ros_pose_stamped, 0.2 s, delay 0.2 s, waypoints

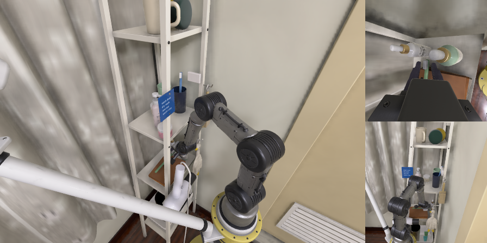R 422 166 54, 59 23 -77, -56 -57 -60, 28. Camera -221 234 778, 78 -15 -61, -20 -98 -1
pose: {position: {x: 0.4215, y: 0.1656, z: 0.0544}, orientation: {x: -0.855, y: 0.395, z: -0.232, w: 0.243}}
gripper: {position: 0.0282}

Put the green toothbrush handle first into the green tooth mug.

pose: {position: {x: 0.4250, y: 0.1660, z: 0.0493}, orientation: {x: -0.855, y: 0.395, z: -0.232, w: 0.243}}
